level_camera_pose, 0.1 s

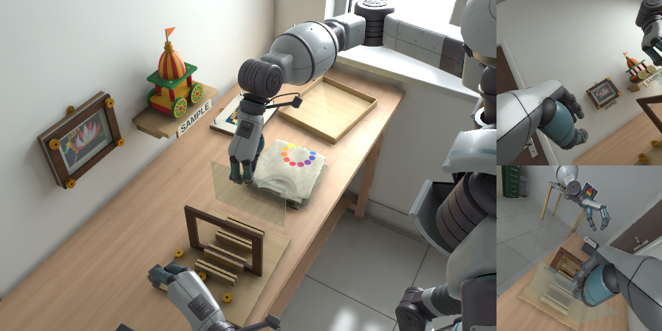R -13 881 848, -1 100 3, -44 2 -90, 0, tips 23 50 153, 35 67 154, 8 66 155. L -172 865 517, -56 64 53, 46 77 -44, 24, tips 21 -35 153, 30 -80 155, 6 -80 155. Base. Camera 1112, -1 71 71, 100 1 0
R497720462499600503456502410000t500500500i500500500m500500500 L457716379444564553546577456024t500500500i500500500m500500500 B500500500

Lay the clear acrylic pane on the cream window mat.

R505715468497599511462509408000t503534484i495484492m499482490
